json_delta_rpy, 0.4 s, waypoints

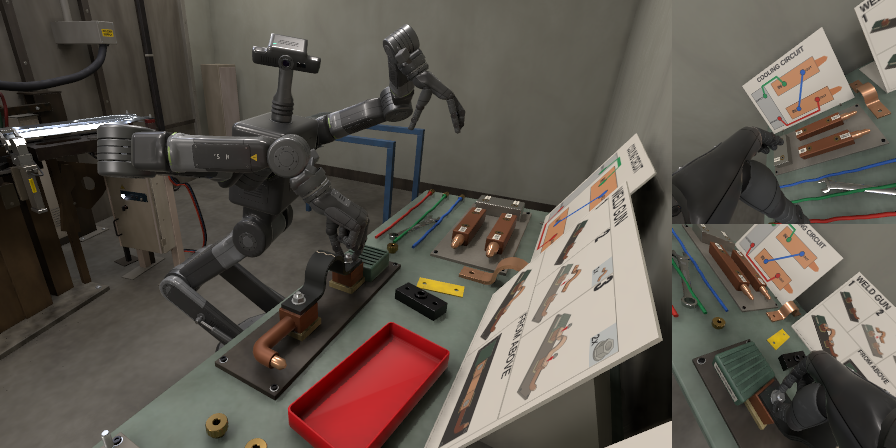R 377 -447 79, 0 0 -100, 99 14 0, 4, tips 14 34 124, 16 61 126, 7 45 63, -10 42 56, -22 42 51. L 502 -45 266, 0 0 -100, -100 0 0, 96, tips 15 12 123, 21 -106 124, 4 -106 125, -13 -107 122, -28 -104 102. Base. Camera 538 -1095 437, -25 88 -40, 96 28 1

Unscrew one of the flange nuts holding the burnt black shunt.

{"right": {"position": {"x": -0.5, "y": 1.5, "z": 0.2}, "rotation": {"roll": 0.1, "pitch": 0.2, "yaw": 41.5}, "grip": 0.00, "thumb": {"thumb_x": 1.4, "thumb_y": 4.5, "thumb_z": -1.5}, "index": {"index_x": 1.5, "index_y": -6.5, "index_z": -2.0}, "middle": {"middle_x": 0.0, "middle_y": 0.0, "middle_z": -0.1}, "ring": {"ring_x": -0.2, "ring_y": 0.2, "ring_z": -0.2}, "little": {"little_x": 0.5, "little_y": -0.4, "little_z": 0.5}}, "left": {"position": {"x": -0.1, "y": 0.1, "z": 0.4}, "rotation": {"roll": 0.1, "pitch": 0.0, "yaw": 0.0}}, "base": {"forward": -0.1, "left": 0.1, "turn_left": 0.0}}
